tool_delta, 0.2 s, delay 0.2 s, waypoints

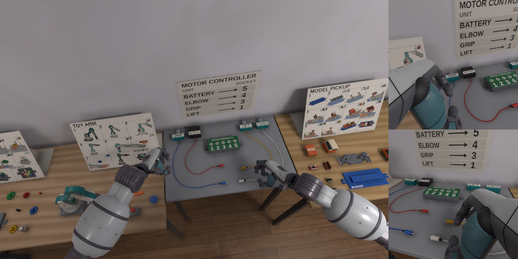R 228 994 359, -54 84 -3, -8 -1 100, 11, tips 24 36 133, 26 80 135, 8 55 93. L -191 890 396, 44 89 8, 17 0 -98, 11, tips 24 -36 133, 26 -80 135, 9 -54 93. Base. Camera 1077, -7 83 55, 100 8 0

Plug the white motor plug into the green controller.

R498500512502498500501t500500500i499499500m500500501 L500500499501500500499t501500499i500500500m500500500 B500500500
